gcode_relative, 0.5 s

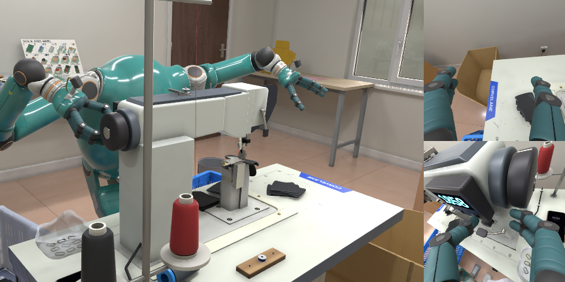R 517 -374 307, 65 55 -53, 47 -83 -28, 53, tips 0 -36 146, 12 34 147, -12 34 146. L 564 393 330, 80 25 -55, 11 -96 -27, 126, tips 0 75 145, 12 -74 147, -12 -74 147. Base. Camera 1416 -832 586, -71 64 -29, 65 76 6

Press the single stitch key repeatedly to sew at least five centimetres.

T1 G91 G1 X-2.5 Y-0.7 Z-0.2 A0.0 B0.0 C0.0 S53.3
